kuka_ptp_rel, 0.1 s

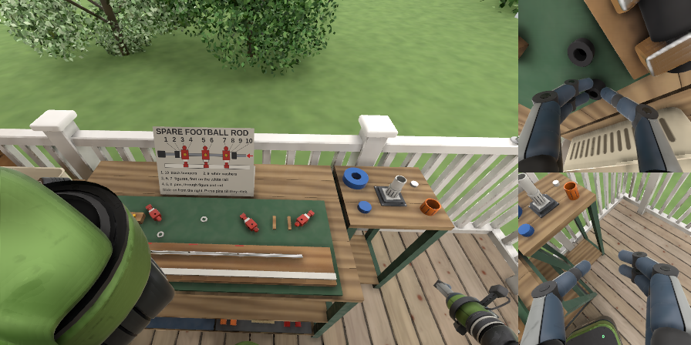R joints 28 -11 132 47 -85 75, 499 -330 185, 67 -22 -71, -30 -95 0, 39, tips 0 -29 146, 12 28 147, -12 28 147. L joints 79 44 42 -40 -75 -82, 147 896 42, 6 20 -98, -97 25 -1, 13, tips 0 3 143, 12 -24 146, -12 -29 145. Torso joints 630. Base. Head 29 47. Camera 101 39 836, 60 33 -73, 48 -88 0

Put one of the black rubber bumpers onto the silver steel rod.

R: GRIP(40.0)
L: PTP_REL {A1 0.00, A2 -0.40, A3 2.88, A4 0.32, A5 -1.88, A6 -1.63}
L: GRIP(0.0)
L: SET_thumb({thumb_x 0.0, thumb_y 1.6, thumb_z 1.0})
